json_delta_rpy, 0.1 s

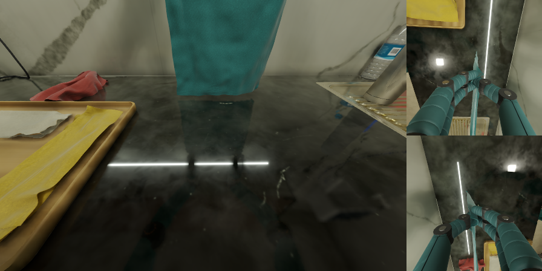R 584 -164 1129, 0 -1 -100, -100 0 0, 0, tips 0 -5 146, 12 3 146, -12 5 148. L 584 56 1134, 0 -1 -100, 100 -1 0, 0, tips 0 6 145, 12 -1 147, -12 -2 148. Base. Head 0 42. Camera 192 0 1053, 74 0 -67, 0 -100 0

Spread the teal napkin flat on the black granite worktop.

{"right": {"position": {"x": 1.2, "y": 0.7, "z": -0.5}}, "left": {"position": {"x": 1.5, "y": 0.1, "z": -0.2}}}
